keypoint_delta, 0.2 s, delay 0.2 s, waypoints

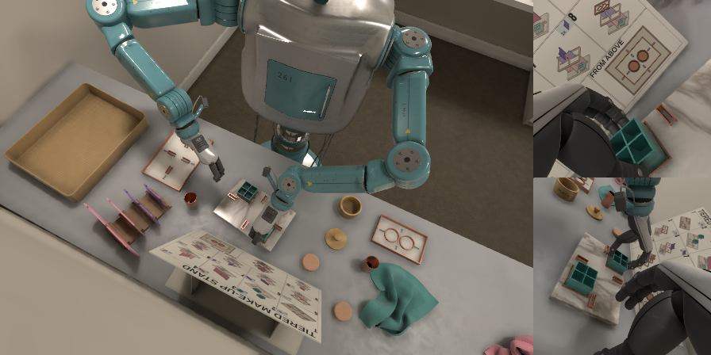R -121 874 463, 0 100 0, 62 0 -78, 66, tips 15 6 124, 24 87 125, 6 87 125. L 43 964 296, 0 100 0, 58 -1 82, 45, tips 15 -16 125, 24 -76 125, 6 -76 125. Base. Camera 1009, 5 90 44, 100 -6 0

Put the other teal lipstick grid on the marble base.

R500500500498500504504501497t500500500i500500500m500500500 L500500500507501510493501490t500506500i500493500m500493500 B500501500
